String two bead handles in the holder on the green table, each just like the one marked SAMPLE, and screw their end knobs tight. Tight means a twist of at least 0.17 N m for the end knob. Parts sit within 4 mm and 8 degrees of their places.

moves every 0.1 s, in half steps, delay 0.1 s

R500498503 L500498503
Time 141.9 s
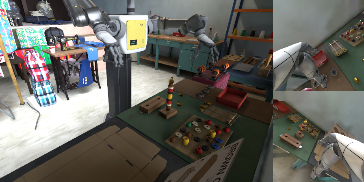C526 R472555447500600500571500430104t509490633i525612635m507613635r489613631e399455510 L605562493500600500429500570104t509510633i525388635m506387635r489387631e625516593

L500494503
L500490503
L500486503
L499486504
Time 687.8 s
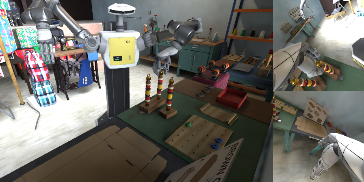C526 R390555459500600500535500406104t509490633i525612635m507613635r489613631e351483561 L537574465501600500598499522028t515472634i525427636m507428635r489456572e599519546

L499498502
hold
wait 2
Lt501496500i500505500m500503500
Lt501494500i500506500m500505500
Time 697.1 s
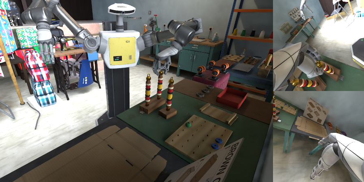C526 R390555459500600500535500406104t509490633i525612635m507613635r489613631e351483561 L537574465500600500598500521029t515472634i525427635m506427635r489456571e599520546

Lt501496500i500504500m500504500
hold
Li500504500
Lt500497500i500504500m500504500
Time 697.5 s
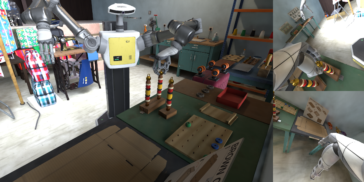C526 R390555459500600500535500406104t509490633i525612635m507613635r489613631e351483561 L537574465500600500598500521022t516468634i525430635m506430635r489456571e599520546

Li500504500
Lt500502500i500505500m500504500
Lt500495498i499502499m500501499
Lt502481494i499507497m500506497r500500497
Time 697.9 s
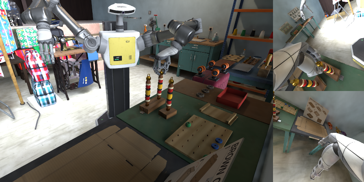C526 R390555459500600500535500406104t509490633i525612635m507613635r489613631e351483561 L537574465500600500598500521019t515468634i526433636m506433635r489456571e599520546

Lt503469489i498511496m500510495
Lt503470488i498514495m500513494r500500497
Lt503471489i497515495m500514494r500500497
Lt503472489i497516494r500500497
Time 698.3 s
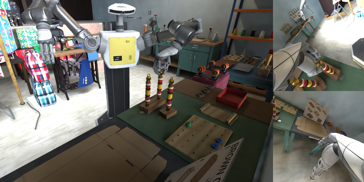C526 R390555459500600500535500406104t509490633i525612635m507613635r489613631e351483561 L537574465500600500598500521015t516464633i526433635m507433634r489456568e599520546

Lt503472489m499514494r500500497
Lt503472488r500499497
Lt503472488r500499497
Lt503472488r500499497
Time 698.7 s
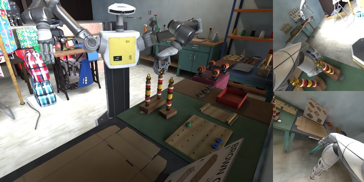C526 R390555459500600500535500406104t509490633i525612635m507613635r489613631e351483561 L537574465500600500598500521015t516465633i526433635m507433634r489456565e599520546

Lt503472488r500499497
Lt503472488
L501498503500502500500t502472488r500499498
L501498503500512500500t502472489r500499499
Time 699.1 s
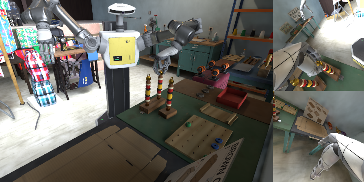C526 R390555459500600500535500406104t509490633i525612635m507613635r489613631e351483561 L537574465500600500598500521015t516464633i526433635m506433634r489455561e599520546

L501498503500526500500t502472489
L501498503500536500500t502472488
L502498501500540500500t502472488e477514465
L501498503501542498500t502472488
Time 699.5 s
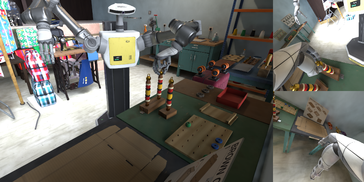C526 R390555459500600500535500406104t509490633i525612635m507613635r489613631e351483561 L537574465500600500600500502015t516464633i526433635m506433634r489454560e598523542

L501498503501538498500t502472488
L501498503500524500500t502472489i497517494
L501498503500510500500t502472489
Lt502472489
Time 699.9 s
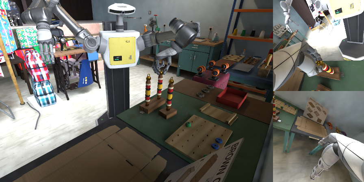C526 R390555459500600500535500406104t509490633i525612635m507613635r489613631e351483561 L537574465500600500598500481015t516464633i526432635m506434634r489454560e594525537

Lt502472489
Lt502472489m500512495
L501498503500502500500t502472489
Lt502472489
Lt502472488
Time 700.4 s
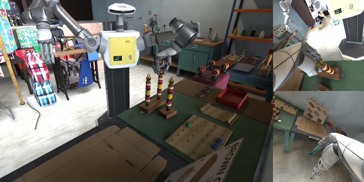C526 R390555459500600500535500406104t509490633i525612635m507613635r489613631e351483561 L537574465500600500598500480015t516464633i526432635m506434634r489454560e593525536

Lt501479492i498514495m500509496
Lt500493498i499505499m500503499
Lt500501500i500499500m500499500
hold
Li500499500
Lt500500499m500499500
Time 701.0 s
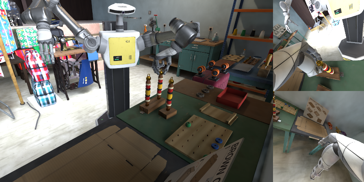C526 R390555459500600500535500406104t509490633i525612635m507613635r489613631e351483561 L537574465500600500598500480018t516466634i526431636m505434635r489454560e593525536

Lt500502500i500497500m500497500
Lt499505500i500495499m500494500r500501503
Lt499505500m501494500r500502506
Lt499504501i500499500m501497501r500502508
Lr500502507
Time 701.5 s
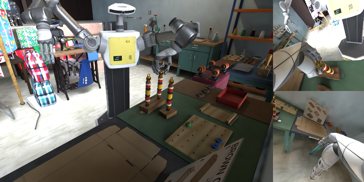C526 R390555459500600500535500406104t509490633i525612635m507613635r489613631e351483561 L537574465500600500598500480027t515471634i526426635m506428635r489455563e593525536

Lr500501505
hold
Lt500499500
Lr500500501
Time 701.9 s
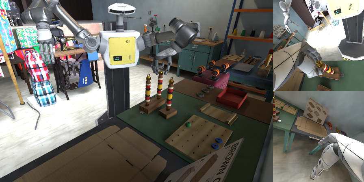C526 R390555459500600500535500406104t509490633i525612635m507613635r489613631e351483561 L537574465500600500598500480030t515473635i526427636m507427636r489457570e593525536

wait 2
L501500503500488500500
L501500503500474500500
L503498504500454500500e523482535
L502498505500440500500
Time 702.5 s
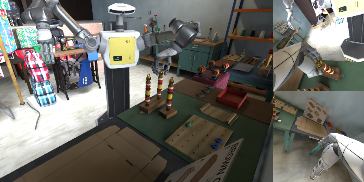C526 R390555459500600500535500406104t509490633i525612635m507613635r489613631e351483561 L537574465500600500600500492029t515472634i526427636m507427636r489457571e595525538

L500498504497430501500
L498498504497434501500e522464551
L500496504499458502500
hold
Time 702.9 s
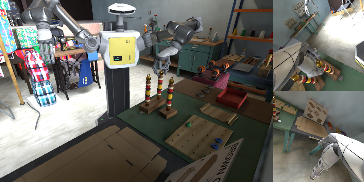C526 R390555459500600500535500406104t509490633i525612635m507613635r489613631e351483561 L537574465500600501593499536029t515472634i526427636m507427636r489457571e600518548

L502500501497496501500
hold
hold
L499496506
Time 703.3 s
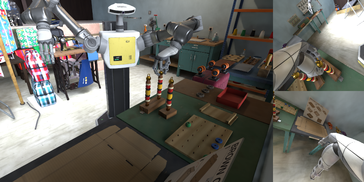C526 R390555459500600500535500406104t509490633i525612635m507613635r489613631e351483561 L537574465500600500592500540029t515472634i526427636m507427636r489457571e600516550

hold
hold
hold
Lt501496500i500504500m500504500
Lt501494500i500505500m500505500
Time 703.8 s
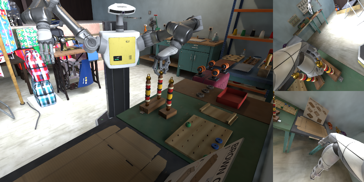C526 R390555459500600500535500406104t509490633i525612635m507613635r489613631e351483561 L537574465500600500592500540029t515472634i526427636m507427636r489457571e601516550

Li500506500m500505500
Lt501495500i500506500m500506500
Lt500500499i500506500m500501500
Lt501494498i499503499m500503498
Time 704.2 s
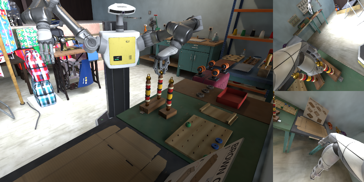C526 R390555459500600500535500406104t509490633i525612635m507613635r489613631e351483561 L537574465500600500592500540019t516468635i526432636m507432636r489457571e601516550

Lt502480494i498507497m500508496r500499498
Lt504469489i497511495m500513494r500500497
Lt502476492i498510496m500511496
Lt502478492i498511496m499511495r500500497
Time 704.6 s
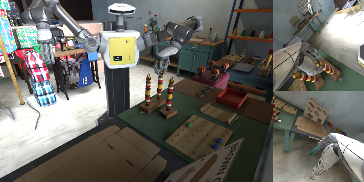C526 R390555459500600500535500406104t509490633i525612635m507613635r489613631e351483561 L537574465500600500592500540016t516465634i525434635m507433635r489456569e601516550

Lt502478492r500500497
Lt502478492r500500497
Lt502478492r500499497
Lt502478492r500499497
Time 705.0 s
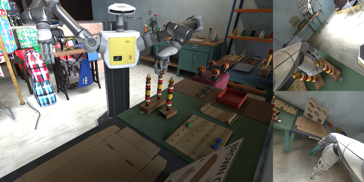C526 R390555459500600500535500406104t509490633i525612635m507613635r489613631e351483561 L537574465500600500592500540016t516465634i525434635m506433635r489456566e601516550

Lt502478492r500499497
Lt501478492r500499497
Lt501478492
L499498502500508500500t501478492r500499498
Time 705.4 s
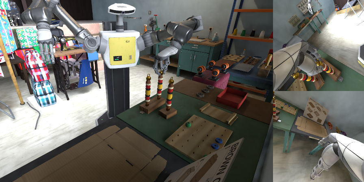C526 R390555459500600500535500406104t509490633i525612635m507613635r489613631e351483561 L537574465500600500592500540016t516465634i525434635m506433635r489455562e601516550

L499498502500520500500t501478492r500499499
L501498503500532500500t501478492
L503498504500538500500t501478492
L501498503500540500500t501479492e482518464
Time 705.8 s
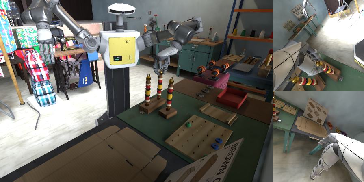C526 R390555459500600500535500406104t509490633i525612635m507613635r489613631e351483561 L537574465500600500597500524016t516465634i525433635m506433635r489454560e600519547

L501498503501542498500t501476491i498513496m500512495
L499498502501534498500t501473489i498515494m500513494
Lt502470488i498518494m500514494
Lt502470487i497518493
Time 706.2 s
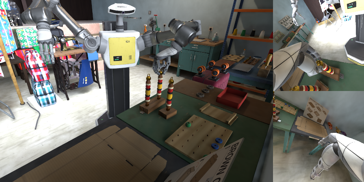C526 R390555459500600500535500406104t509490633i525612635m507613635r489613631e351483561 L537574465500600500600500499015t516464634i526432636m506435634r489454560e597522541

Lt502470487m500511495
Lt501470487
Lt500485495i499510497m500506498
Lt500501500i501500500m500501500
Lm500499500
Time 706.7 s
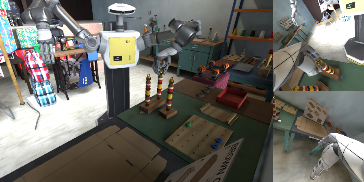C526 R390555459500600500535500406104t509490633i525612635m507613635r489613631e351483561 L537574465500600500600500499015t516465634i526432636m505435635r489454560e596523541

Li500499500
Lt500500499i500499500
Li500499500m500499500
Lt499504500i500496500m500495500
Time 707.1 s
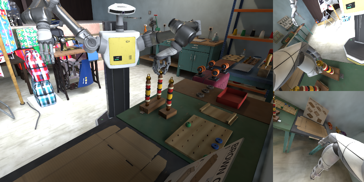C526 R390555459500600500535500406104t509490633i525612635m507613635r489613631e351483561 L537574465500600500600500499019t516467634i526430636m505434635r489454560e596523541

Lt499505500i499496499m501493500r500502505
Li499498499r500501506
Lt500502501r500501507
L503498504500494500500i500501500m501500500r500501506
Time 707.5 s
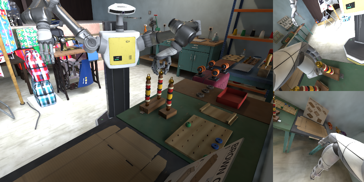C526 R390555459500600500535500406104t509490633i525612635m507613635r489613631e351483561 L537574465500600500600500499028t515472634i526427635m506427635r489455565e596523541

L501498503500484500500r500501505
L501498503499462502500
L500498504500436500500e521466548
L499496506499438502500
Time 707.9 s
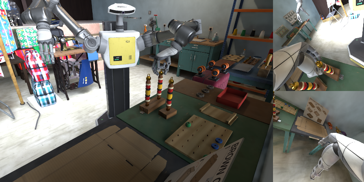C526 R390555459500600500535500406104t509490633i525612635m507613635r489613631e351483561 L537574465500600500599499512028t515472635i526427635m507427635r489456571e598521543

L499494506497466501500
Lm500500501
L502500501
hold
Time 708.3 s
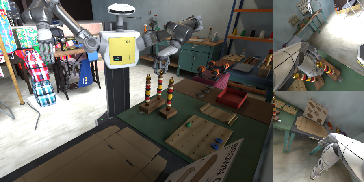C526 R390555459500600500535500406104t509490633i525612635m507613635r489613631e351483561 L536574465500600500592500539028t515472635i526427635m507427635r489456571e600516550

hold
hold
L499498502
hold
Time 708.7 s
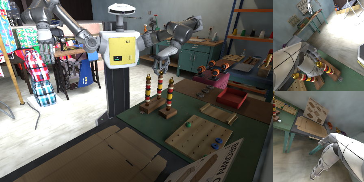C526 R390555459500600500535500406104t509490633i525612635m507613635r489613631e351483561 L537574465500600500592500539028t515472635i526427635m507427636r489456571e600516550

hold
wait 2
Lt501495500i500502501m500504500
Lt501494500i500504501m500506500
Lt501494500i500505500
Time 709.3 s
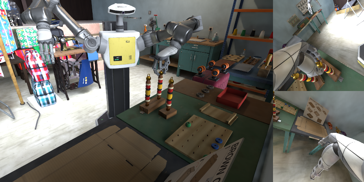C526 R390555459500600500535500406104t509490633i525612635m507613635r489613631e351483561 L536574465500600500592500539027t515471635i526428635m507428636r489456571e600516550

Lt501494500i500507500m500506500
Lt500499499i500507499m500501499
Li500504500
Lt502485496i499505498m499507497r500500499
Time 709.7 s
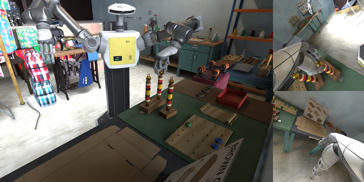C526 R390555459500600500535500406104t509490633i525612635m507613635r489613631e351483561 L536574465500600500592500539019t515468635i526434636m507432637r489456571e600516550

Lt503472491i498509496m499513495r500500497
Lt503473491i498510496
Lt503476491r500500497
Lt502476491m500513494r500500497
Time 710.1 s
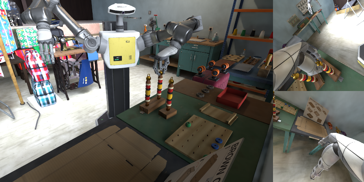C526 R390555459500600500535500406104t509490633i525612635m507613635r489613631e351483561 L536574465500600500592500539016t516465634i526434635m506432636r489456569e600516550

Lt502477492r500500497
Lt502477492r500499497
Lt502477492r500499497
Lt502477491r500499497
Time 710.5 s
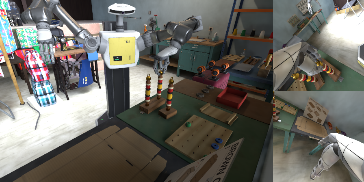C526 R390555459500600500535500406104t509490633i525612635m507613635r489613631e351483561 L536574465500600500592500539015t516465634i526435635m507432636r489456565e600516550

Lt502477491r500499497
Lt502477492r500499497
Lt502477492m499513495r500499498
Lt502477492r500499499
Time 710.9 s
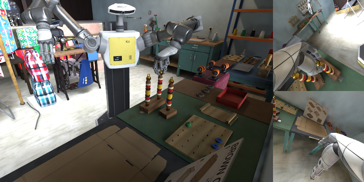C526 R390555459500600500535500406104t509490633i525612635m507613635r489613631e351483561 L536574465500600500592500539015t516465634i526435635m507432636r489454561e600516550

L501498503500506500500t502477492
L501498503500520500500t502477492
L501498503500532500500t502477492
L501498503500538500500t502477492e486520469
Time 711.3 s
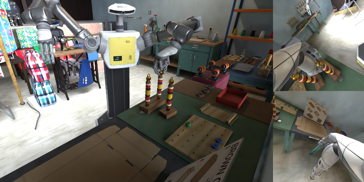C526 R390555459500600500535500406104t509490633i525612635m507613635r489613631e351483561 L536574465500600500594500534015t516465634i526435635m506432636r489453560e600518548

L501498503500540500500t502475491i497512496m500514494
L501498503500542500500t502472489i497514495m500515494
L501498503500534500500t503469487i497516494m500515493
Lt503467486i497517493m499515493
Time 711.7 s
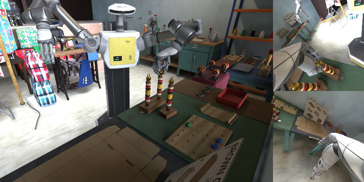C526 R390555459500600500535500406104t509490633i525612635m507613635r489613631e351483561 L537574465500600499600500506015t516465634i526434636m506434635r489453560e598522543

Lt503468487i497518493
Lt503468487
Lt503468487
L501498503500508500500t503468487i496519493
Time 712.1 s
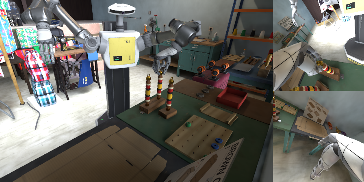C526 R390555459500600500535500406104t509490633i525612635m507613635r489613631e351483561 L537574465500600500600500499014t516465634i527433636m505436635r489453560e597523541

L501498503500522500500t503468486
L501498503500528500500t502468486e480508473
L501498503500528500500t502469486
L501498503500522500500t502469487i496520492m501513494
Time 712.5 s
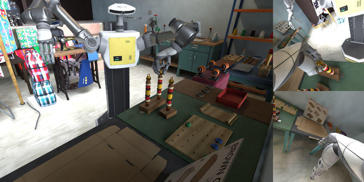C526 R390555459500600500535500406104t509490633i525612635m507613635r489613631e351483561 L537574465500600500599500487014t516464634i527433636m505436635r489453560e595524538

Lt502469487
Lt502470487m501511495
Lt502469487
Lt502469487i495521491m500510495
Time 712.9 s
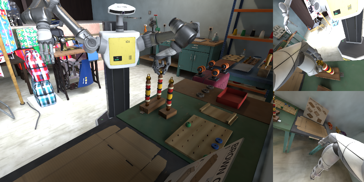C526 R390555459500600500535500406104t509490633i525612635m507613635r489613631e351483561 L537574465500600500598500478013t516464634i527432636m506437634r489453560e593525536

Lt500484495i497511497m500505498
Lt500501500i500501500m500501500
Li500499500m500499500
hold
Lt500500499i500499500m500499500
Li500499500m500499500
Lt499504500i500496500m500494500
Lt499506500i499495499m501491500r500502505
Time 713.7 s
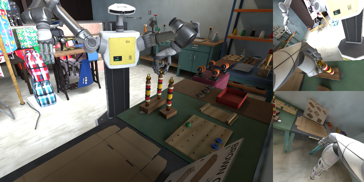C526 R390555459500600500535500406104t509490633i525612635m507613635r489613631e351483561 L537574465500600500598500478018t516467634i528429636m506435635r489453560e593525536

Li498497499r500503507
Lt500502500i498500499m501497500r500502508
L501498503500494500500r500501506
L501498503500482500500i500502500
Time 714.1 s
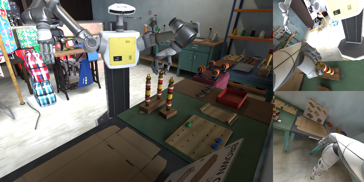C526 R390555459500600500535500406104t509490633i525612635m507613635r489613631e351483561 L537574465500600500598500478030t515472634i526426635m507427635r489456567e593525536

L501498503500464500500r500500502
L500498504500444500500e527476542
L500498504500432500500r500500501
L500498504497428501500
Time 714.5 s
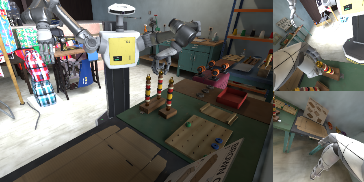C526 R390555459500600500535500406104t509490633i525612635m507613635r489613631e351483561 L536574465500600501600500502028t515471634i526427635m507428635r489456571e596523541

L500498504497444501500e517466544
L500498504499470502500
hold
hold
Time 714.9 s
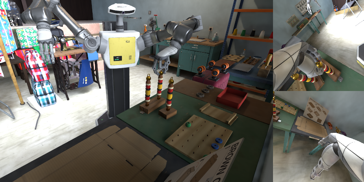C526 R390555459500600500535500406104t509490633i525612635m507613635r489613631e351483561 L536574465500600501592500539028t515471634i526428635m507428635r489456571e600516549

hold
L501498503
L502498501
hold
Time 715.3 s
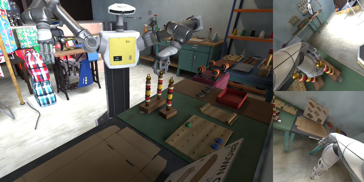C526 R390555459500600500535500406104t509490633i525612635m507613635r489613631e351483561 L536574465500600500592500539028t515471634i526428635m507428635r489456571e600516550

hold
hold
Lt500498500i500503500m500503500
Lt501496500i500505500m500504500
Lm500504500
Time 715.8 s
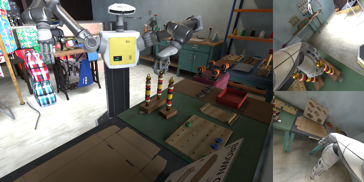C526 R390555459500600500535500406104t509490633i525612635m507613635r489613631e351483561 L536574465500600500592500539025t515471634i526429635m507429635r489456571e600516549

Lt501497500i500505500m500504500
Lt500500501i500505500m500504500
Lt500502500i500505500m500499500
Lt501493498i499502499m500502499
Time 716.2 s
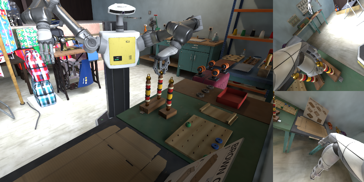C526 R390555459500600500535500406104t509490633i525612635m507613635r489613631e351483561 L536574465500600500592500539020t515469634i526434636m507433635r489456571e600516549

Lt502479493i498506497m500507497r500500497
Lt503475492i498508497m499510496
Lt502479493i498510497r500500497
Lt502480494m499511496r500500497
